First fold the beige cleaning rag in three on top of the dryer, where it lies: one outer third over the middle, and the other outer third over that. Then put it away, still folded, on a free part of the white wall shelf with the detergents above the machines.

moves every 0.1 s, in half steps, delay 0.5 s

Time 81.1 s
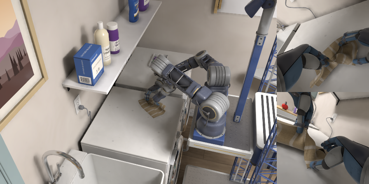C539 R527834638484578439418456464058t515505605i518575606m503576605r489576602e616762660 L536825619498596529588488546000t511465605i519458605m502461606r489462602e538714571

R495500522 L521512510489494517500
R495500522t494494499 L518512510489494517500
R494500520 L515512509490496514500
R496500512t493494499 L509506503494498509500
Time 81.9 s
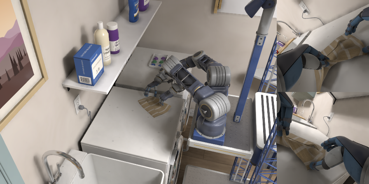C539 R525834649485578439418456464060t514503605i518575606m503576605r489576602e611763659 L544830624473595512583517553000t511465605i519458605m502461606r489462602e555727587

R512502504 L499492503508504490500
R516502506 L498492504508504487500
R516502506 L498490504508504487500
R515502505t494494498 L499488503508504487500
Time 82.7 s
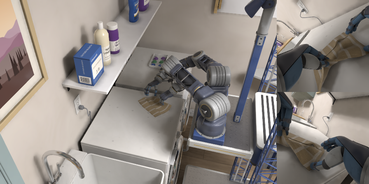C539 R528833651484578439418456464059t512504605i518575606m503576605r489576602e612763659 L544829626481597518586507551000t511465605i519458605m502461606r489462602e552724585

R524484489t503502501
R526490485t505504502 L502498499
R529496483t505505501
R525502479
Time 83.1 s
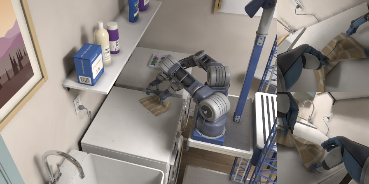C539 R530832652485578440418456464064t507499603i518575606m503576605r489576602e614761660 L544828626486597521587502550000t511465605i519458605m502461606r489462602e549722582

R520506475
R515508476
R510508479
R506504487
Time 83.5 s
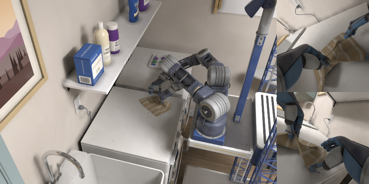C539 R535830649484578440418456464062t511501604i518575606m503576605r489576602e621759661 L544828627485597521587502550000t511465605i519458605m502461606r489462602e549722582

hold
hold
hold
R503500491 L501498497501500497500
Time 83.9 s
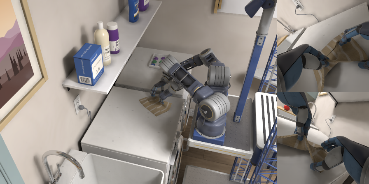C539 R539833644484578439418455464060t512503604i518575606m503576605r489576602e625759660 L544828627485597521587502550000t511465605i519458605m502461606r489462602e549722583

R507504481 L501498497502500496500
R502504477 L501496497502502496500
R494502480 L501496497502502496500
R489502483 L499498496503500498500
R487500484 L499498496503500498500
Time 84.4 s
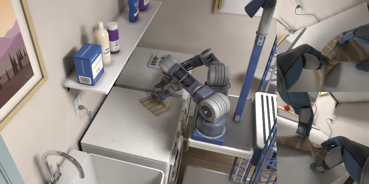C539 R539833644484578439418455464060t512503604i518575606m503576605r489576602e625759660 L544828627486597521587502550000t511465605i519458605m502461606r489462602e549722582

R486500486 L501498497502502496500
R485500488t499501501i500501500r500499500 L501498497504502495500
R489494495t499507500i500498500m500499500r500495500
R492490503t499514500i500494500m500496500 L501496497502502496500
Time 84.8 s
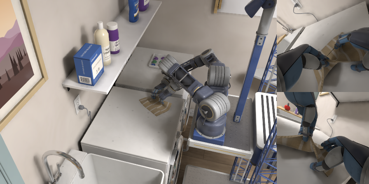C539 R538834640485578439418456464060t513503604i518575606m503576605r489576602e625760660 L543828626489597524587498549000t511465605i519458605m502461606r489462602e547721581

R493486507t501526496i499486499m500492499 L501496497502502496500
R493484507t502529493i499483498m500489498r500496500 L499496496502500496500
R494484509t499490500i500502500m500499500r501500500 L501498497502500496500
R494486509t499482503i501506501m500501501r500499500 L501498497502502496500
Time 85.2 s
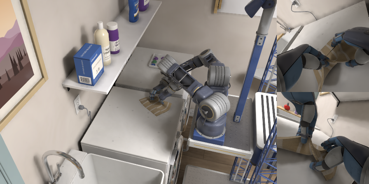C539 R535833638485578440418456464058t513505605i518576606m503576605r489574602e623760660 L543828626492596526587495549000t511465605i519458605m502461606r489462602e546720580

R493488507 L501498497503502498500
R493488507t500495500i500500499m500498500r500498500 L501496497503502498500
R496488505i500499500m500498500r500498500 L499498496502500496500
R498490504 L501498497502500496500
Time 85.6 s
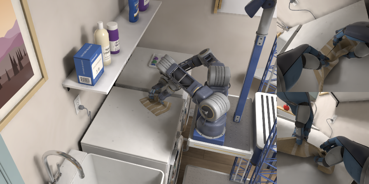C539 R533831640484578440418456464023t514529602i517562605m503567604r489570602e622758661 L543828626495596527587491548000t511465605i519458605m502461606r489462602e544719578

hold
hold
L501498497
hold
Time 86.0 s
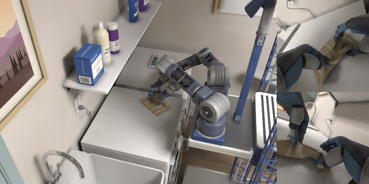C539 R532829642484578439418455464044t513511604i518567605m503568605r490569602e620757661 L543827626497596529588488546000t511465605i519458605m502461606r489462602e543718577

hold
hold
hold
R501494497502500499500t500504500i500497499m500499500r500493500 L501496497503502498500
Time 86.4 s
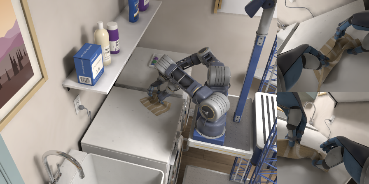C539 R531828642484578439418455464043t513512604i518567606m503567605r489568602e620757661 L543827626499596530588487546000t511465605i519458605m502461606r489462602e542718577

R498492497502498496500t500514498i500492498m500496499 L498494497504502495500
R498492497502498496500t500506500i500496500m500498500 L497494495
R499494498502498496500t501517497i500490499m500494499r500496500 L499494496502502496500
R501492497502498496500t500498501i500499501m500496500r500499500 L499494496504502495500
R501492497502496496500t500508499i500495500r500497500 L497494495504502495500
R499492498505496497500t499495502i500500501m500497501r500498500 L495494496504502495500
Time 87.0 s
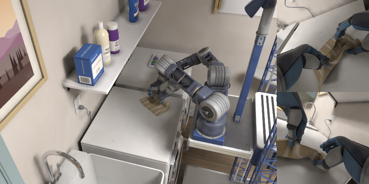C539 R531827642485579440418456463040t513514604i518565605m503567605r489564602e619755661 L543827626500595531588485545000t511465605i519458605m502461606r489462602e541717575

R498492497505498497500t500505499i500496499m500498500r500495500 L498494497
R499492496502498496500t502517494i499488497m500494499r500495500 L499494496502500496500
R501492497502498496500t500503500i500497500m500499500r500495500 L499494496504500495500
Rt501510497i500493498m500496499 L498496497
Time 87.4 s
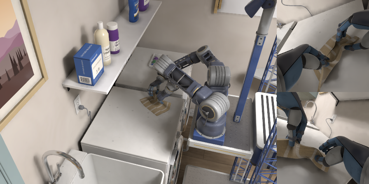C539 R531826642489580441417460461023t513524603i518558605m503561605r490560602e618753662 L542826625503594533588481544000t511465605i519458605m502461606r489462602e539716573

Rt499488504i501506502m500499501r500502500
R501498497t499489503
hold
Ri500502500
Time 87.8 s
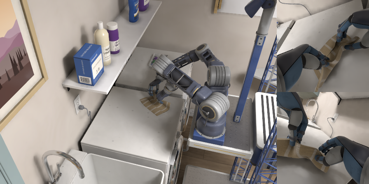C539 R530825642493582443417463458007t514534601i517550604m503557605r490555602e616750662 L542825625507594535587477543000t511465605i519458605m502461606r489462602e537715571

hold
hold
hold
hold
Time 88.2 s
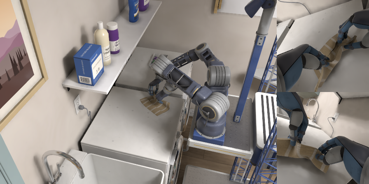C539 R530825642493582443417464458017t513526604i518555605m503556605r490555602e616749662 L541825625508593536587476543000t511465605i519458605m502461606r489462602e537715571

hold
hold
R504498499t500505500i500497500m500496500r500496500
R506500501t500507500i500495500m500494500r500494500
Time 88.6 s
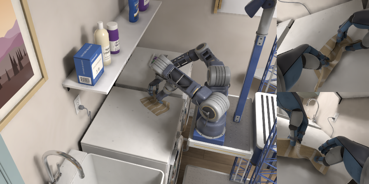C539 R530825642493582443417464458020t513523605i518555605m503556606r490556602e616749662 L541825625508593536587477543000t511465605i519458605m502461606r489462602e537715571

R506500501t500507500m500494500
R507500500t500506500i500495500m500494500r500494500
R508500502t500506500i500495500m500494500r500494500
R507500500t500506500i500495500m500494500r500494500
R504500499t500507500i500495500m500494500r500494500
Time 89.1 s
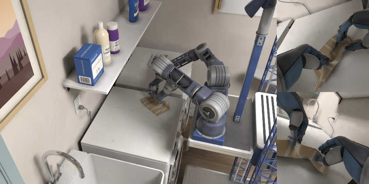C539 R531825642493582443417464458016t513525605i518554605m503554606r489554602e616749662 L541825625508593536587477543000t511465605i519458605m502461606r489462602e537715571

Rt500508499i500494500m500494499r500494500
Ri500493499m500493499r500494499
R501496497502498499500t500505498i499492497
R493492497504494492500t501513496i499493498m501495497 L498494497
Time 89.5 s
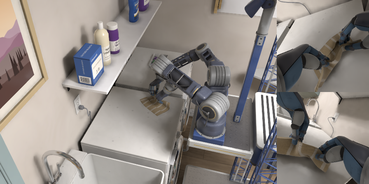C539 R532826642493582443417464458001t513533605i518547606m503545606r489545603e617750662 L541825625508593536587477543000t511465605i519458605m502461606r489462602e537715571

R486490497510490486500t502522493i499491496m501493495 L497490495
R484488498515488483500t503529489i498487494m501491494 L495490496e492498491
R486486497515488483500t503530489i498485494 L495490496
R485488495515490483500 L495492496
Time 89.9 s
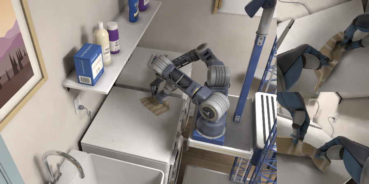C539 R532826642494582443417464457000t512531607i518544606m503543608r489539602e617749663 L541825625508593536587477543000t511465605i519458605m502461606r489462602e537715571

R483490497515490483500t505528489 L495492496501502497500
R485490495514488481500 L495492496
R485488495516488480500 L496490493502502499500
R486490497515488483500 L496492493503500498500
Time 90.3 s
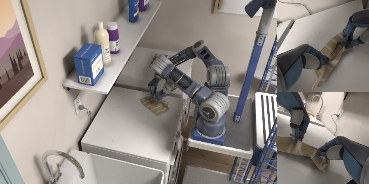C539 R530824643506586450417477449000t511534606i515545606m502545607r489538602e607741663 L540824624507593535587477543000t511465605i519458606m502461606r489462602e536714569

R486492497513490484500 L497494495502500496500
R492494498508494490500 L499496496
R497496499503498498500
hold
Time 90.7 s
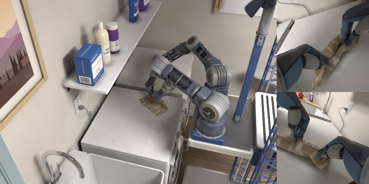C539 R526822642525589463421497439000t510534606i514545606m501545607r489538602e595732660 L538822624509593536587475542000t511465605i519457606m502461606r489462602e535712568

hold
hold
hold
hold
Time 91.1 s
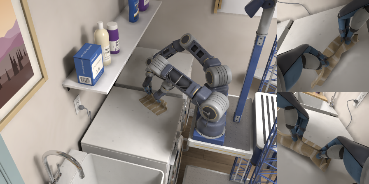C539 R525821642533589469424506436000t511534606i514545606m501545607r489538602e588728658 L537821624511592537587473542000t511465605i519457606m502461606r489462602e534712566

hold
hold
hold
hold
hold
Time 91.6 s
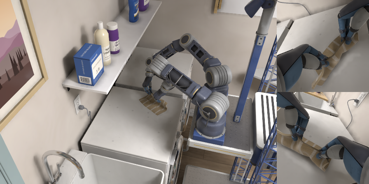C539 R524821642533589470424507435000t511534606i514545606m501545607r489538602e588728658 L537821623511592537587473542000t511465605i519457606m502461606r489462602e534712566

hold
hold
hold
hold
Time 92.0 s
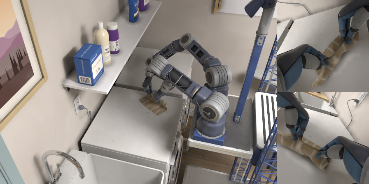C539 R525821642533589470424507435000t511534606i514545606m501545607r489538602e588728658 L537821623511592537587473542000t511465605i519457606m502461606r489462602e534712566

hold
hold
hold
hold
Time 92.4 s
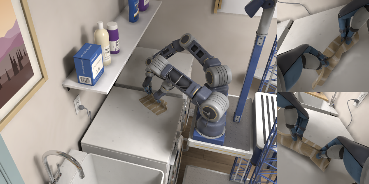C539 R525821642533589470424507435000t511534606i514545606m501545607r489538602e588728658 L538821623511592537587473542000t511465605i519457606m502461606r489462602e534712566

hold
hold
hold
hold
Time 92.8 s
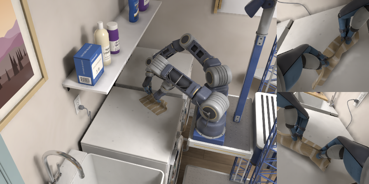C539 R524821642533589470424506436000t511534606i514545606m501545607r489538602e588728658 L538821623511592537587473542000t511464605i519457606m502461606r489462602e534712566

hold
hold
hold
hold
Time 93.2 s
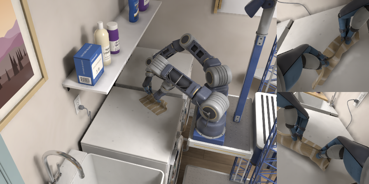C539 R524821642533589470424506436000t512534606i514545606m501544607r489538602e588728658 L538821623511592537587473542000t511464605i519457606m502461606r489462602e534712566

hold
hold
hold
hold
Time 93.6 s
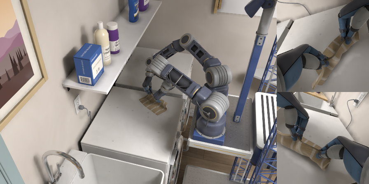C539 R524821642533589470424506436000t512534606i514546606m501544607r489538602e588728658 L538822623511592537587473542000t511464605i519457606m502461606r489462602e534712566

hold
R494500492508494490500 L496500493504502495500
R485504484514488481500 L490504488506504491500
R480506480515486476500 L486506485508504490500
R482506480517486475500 L487508484508504490500
R482508481518486476500 L487508484508504487500
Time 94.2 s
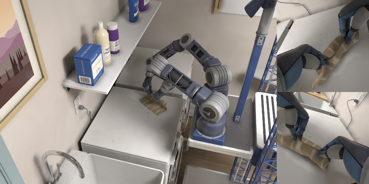C539 R524821642533589470424506436000t512534606i514546606m501544607r489538602e588728658 L538822623511592537587473542000t511464605i519457606m502461606r489462602e534712566

R482510481516486480500 L485510484510504486500
R482512483512488482500 L485512484510506486500
R482514483511490483500 L485514484510506486500
R485518484512492485500 L485516484511506483500
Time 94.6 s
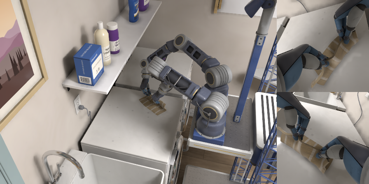C539 R521823639552584485435528430000t513535606i514546606m501544607r489538602e574726651 L534823621519589542585464537000t511464605i519457606m502461606r489462602e529712561

R486518486512492485500 L486518486512506482500
R486520486512490485500 L487520487513504484500
R487522487510490486500 L487522487512504485500
R491522489510492486500 L488522489509506485500e480530466
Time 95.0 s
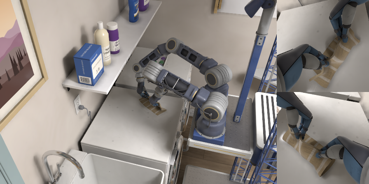C539 R517826635564577498446543428000t513535606i514546606m502543607r489538602e561728643 L531827618531583547582452531000t511464605i519457606m502461606r489462602e523714553

R493520490510492486500 L492520491510506486500e484528472
R496510493 L497510495e491514482
hold
R502498499500500500500 L502498499500500500500
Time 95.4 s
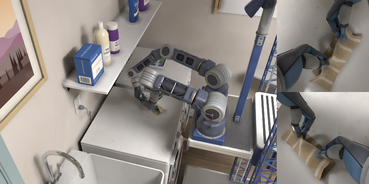C539 R514830633571570507455553429000t513535606i514546606m502543606r489538602e552734634 L528831616541575552577441524000t511464605i519457606m502461606r489462602e518719545

hold
hold
L502498499
hold
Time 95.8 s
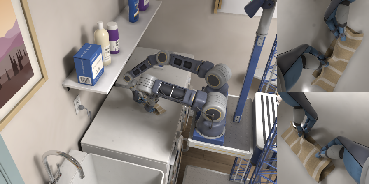C539 R513833632575565513461559430000t514535606i514546606m502543606r489538602e548739630 L527833615547570554573435519000t511464605i519457606m502461606r489462602e516723541

R501496502t502525490i503485494m502493496r500501501 L503496498t503481492i497513494m502505496r500499500
R502494503499502503500t500513495i503491497m502498498r500505501 L506494498498500501500t502490496i498505497m502500497r500495500
R502494503498502504500t499499498i502500498m501506498r499511500 L506492498498498504500t501504499i498496499m501492499r500492500
R500494500498502504500t497492499i501505499m501509499r499515501 L502494496498498504500t500509500i497490500m500488500r500489500
R498496497498502504500t496492498i501505498r501508500 L498494494498498504500t500511500i498492499m500489500
R495496496496504505500t498490499i501508499m500507500r501507500 L498494494497498507500t500510500i498491499m501491500r500491500
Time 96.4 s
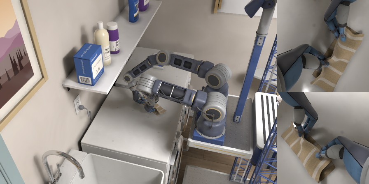C539 R513833632575565513461559429000t514535606i514546606m502543606r489538602e548739630 L527833615547570554573435520000t512464605i519457606m502461606r489462602e516723541

R494494494494504506500t499491500i500508500m500507500r501506499 L497496492496498508500t500508500i499493500m501493500r500491500
R493494493496504508500t500494500m500505500 L496496491496498508500
R493494493496504508500t500494500i500505500m500506500r500506500 L493494490496498508500t500505500i501495500m500495500r500493500
R493494493496504508500i500503500 L493494490494498506500i500497500r500496500
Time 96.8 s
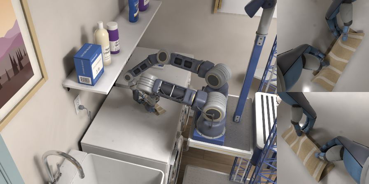C539 R513832633574567511458557429006t514531605i517549605m503550605r489550603e549738631 L527833614545571554574437522006t513469604i519451605m503451605r489452602e516721541

R492492491496504508500t500495500i500505500m500505500r500506500 L493492490494498506500t500505500i500495500m500495500r500495500
R492488491496504508500r500504500 L493488490496498508500
R494484494496504508500t500495500i500505500m500505500r500505500 L494484492494498509500t500506500i500494500m500495500r500495500
R498480497494506509500 L498480494492496510500i500496500
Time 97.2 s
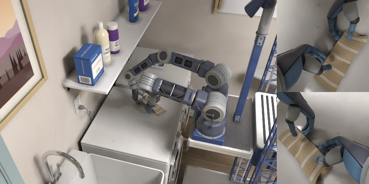C539 R511832631570571506453552429025t512521604i518558605m503558605r490558602e551737633 L526832612540576552578442525024t513479604i517442605m504442605r489442602e517720542

R501476497492506510500e523486523 L499476496492496513500
R502474499492506513500 L503476498492496513500
R502478499494506509500 L502480499493496512500
R502488499496504505500 L502488499
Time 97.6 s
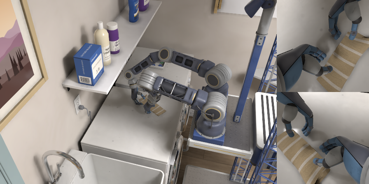C539 R509830630567575502449547428033t512517604i518563605m503563605r490563602e552735635 L524830611535580549580447528033t513483604i517438605m504438605r489437602e518717543

hold
R501498497500500500500
hold
R504498499501500502500t501490500i500510500m500509500r500510500 L499496491498500501500
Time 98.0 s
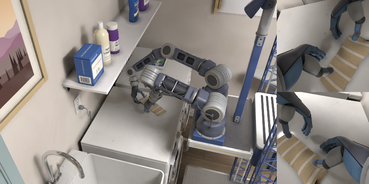C539 R508826630560580494442539428039t512514604i518565605m503566605r490566602e557731639 L524826610526585545583456534040t512487604i517434605m504435605r489434602e521712547

R509496499502502506500 L493490476497500502500
R514496496502504513500 L488484460495500503500
R518496495503504519500m500503500 L482480447493500504500e494476473
R524496496504504524500 L478476438490502507500e494470466
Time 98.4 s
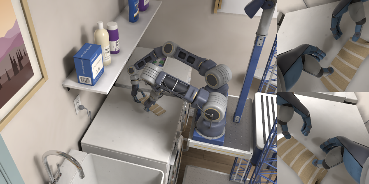C539 R508825629559580493441538429039t512514604i518565605m503566605r490566602e558731640 L523825610525586545584458534040t512487604i517434605m504435605r489434602e521712547

R530500495503506527500 L475476430487502506500
R532504493503506529500 L474476428487500506500
R533504492504504531500 L473474429487500509500
R536506493504504531500 L471476431487502509500
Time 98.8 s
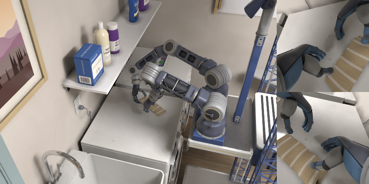C539 R510825629554584493437534430058t513504604i518575605m503574605r490575602e563726644 L521823604523588542585461536040t512487604i517434605m504435605r489434602e521707543

R536508493504502531500 L471476431487502509500e505470468
R534512494503502529500 L468478430485502510500e503474469
R536516493503500529500 L466478427485504510500
R532518493502500528500 L465480429485504510500
